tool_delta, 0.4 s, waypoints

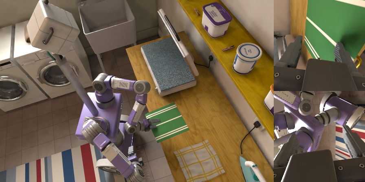R -171 1217 340, -13 73 67, 29 68 -68, 94. L -44 1483 651, 83 46 31, -44 89 -16, 69. Camera 1529, -11 84 54, 99 13 0

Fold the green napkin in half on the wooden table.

R500500500 L510505477505499500501
